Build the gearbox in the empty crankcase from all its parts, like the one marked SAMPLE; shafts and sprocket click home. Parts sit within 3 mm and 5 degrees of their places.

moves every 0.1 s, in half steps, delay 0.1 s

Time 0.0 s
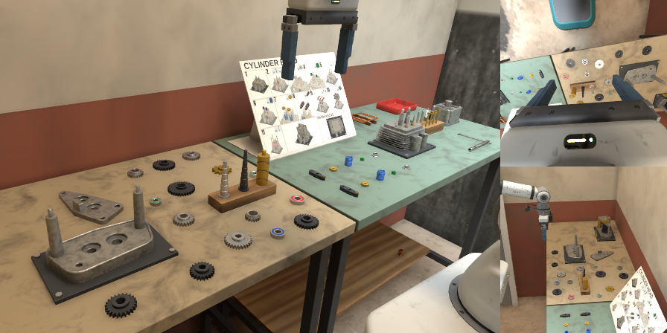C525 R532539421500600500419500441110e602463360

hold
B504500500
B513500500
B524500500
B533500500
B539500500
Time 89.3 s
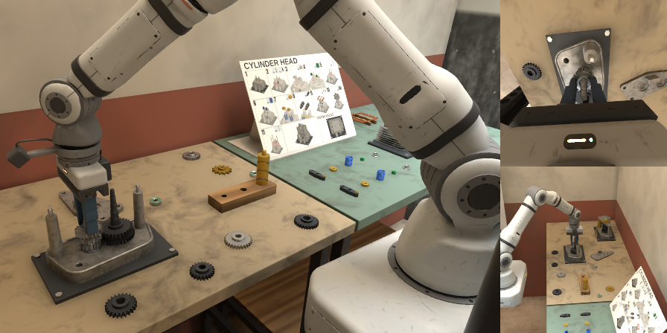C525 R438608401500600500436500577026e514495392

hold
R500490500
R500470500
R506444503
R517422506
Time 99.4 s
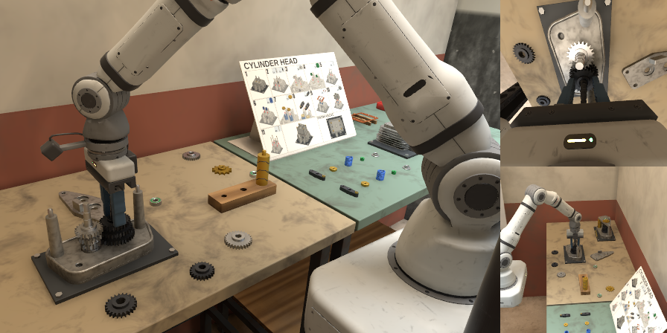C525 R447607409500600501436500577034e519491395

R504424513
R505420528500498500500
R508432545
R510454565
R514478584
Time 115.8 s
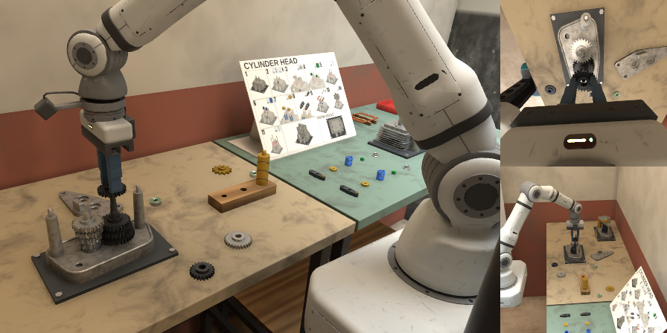C525 R447592409500600500436500577026e526485394

R501544499
R500526500501498501500
R501516499
R500516500500500500500
R500518500
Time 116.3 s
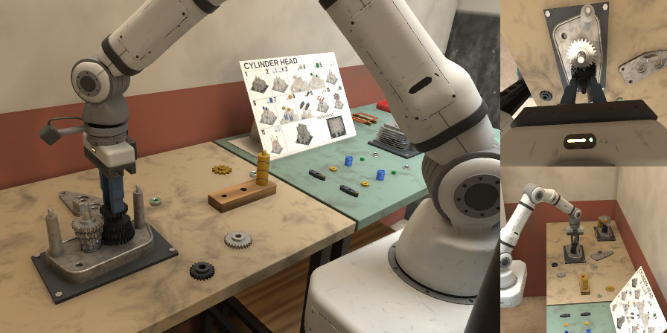C525 R447602409500600500436499576026e522488395

R500516500
hold
R500502500
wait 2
R500502500500500500510
R500502500500500500508
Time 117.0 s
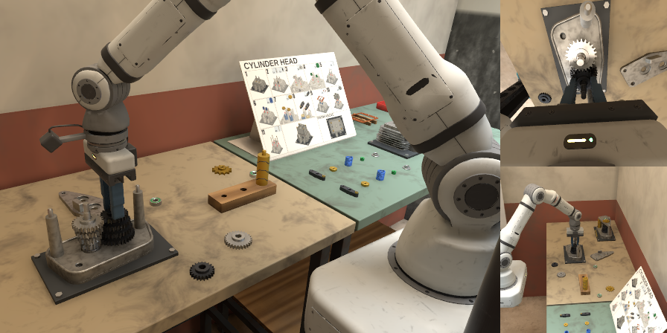C525 R447604409500600500436500577026e520489395

hold
hold
R500490500
R501472499
R506450500
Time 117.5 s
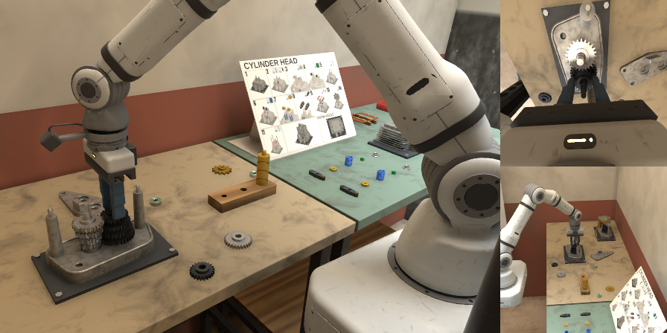C525 R447603409500600500436500577034e521489395

R515434505
R530440508500502500500
R544460511
R562488515
R579514521500502500500
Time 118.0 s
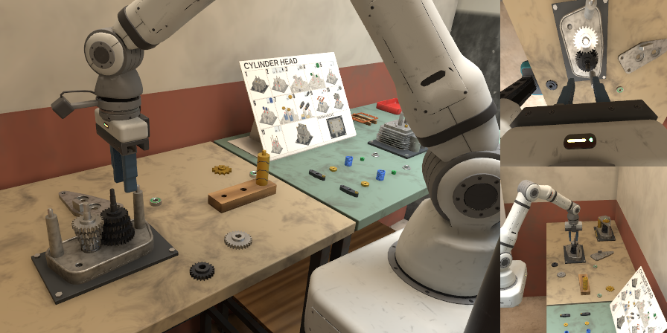C525 R454590410499600500437500577034e530482394

R592532523
R596542522501502499500
R596546522
R597546523500502500500
R596546524
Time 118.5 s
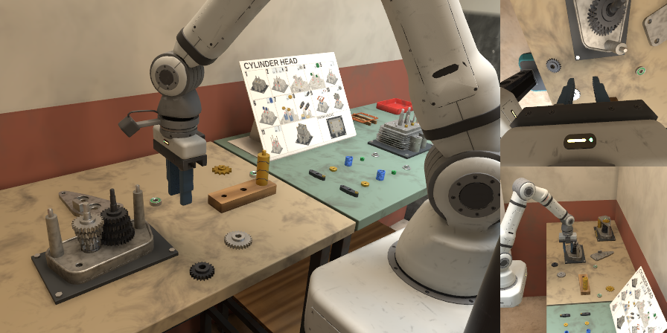C525 R478600417500600501438499578034e541476396

R597546523499502499500
R589542520
R576534518501502499500
R555530514
R532530508
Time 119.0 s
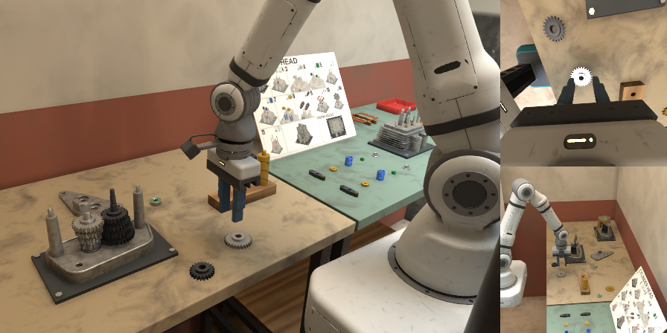C525 R501611422500600500439500579034e546474401

R514526503
R504518501
R500510500
R500504500
hold
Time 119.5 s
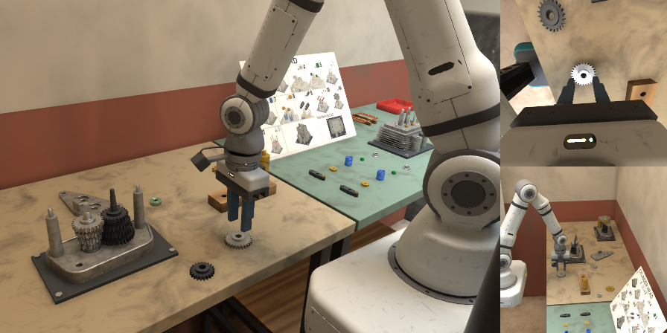C525 R504616423500600500439500579034e544475403

hold
R499514499
R499530499
R499536499
R500532500
